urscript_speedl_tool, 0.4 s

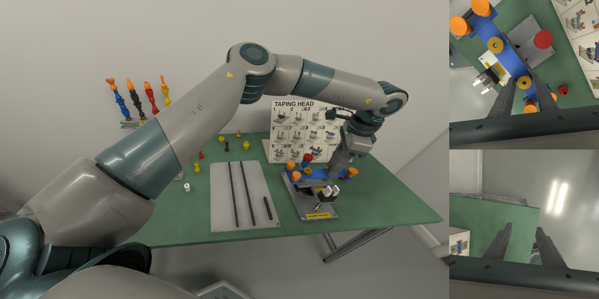R 783 347 315, 0 100 0, 8 0 -100, 52. L 383 425 364, 0 100 0, 39 0 92, 38. Base. Head 26 42. Camera 579, 0 67 74, 100 0 0

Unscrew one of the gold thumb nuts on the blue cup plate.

speedl(in_tool([0.000, 0.000, 0.000, 0.00, 0.00, 0.00]), a=5) # right
rq_move(152) # right
speedl(in_tool([0.002, 0.001, 0.000, 0.01, 0.00, 0.88]), a=5) # left
rq_move(169) # left
set_base([0.000, 0.000, 0.000])
set_head([0.00, 0.00])
